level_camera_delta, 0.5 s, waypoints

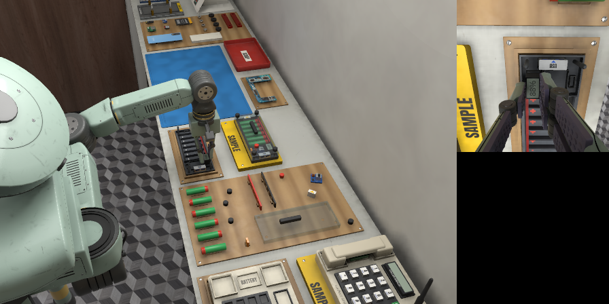R -68 914 1016, 0 100 0, -97 0 -25, 17. Base. Camera 1783, 0 67 75, 100 0 0

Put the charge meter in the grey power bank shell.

R500515501500501500491 B500500500
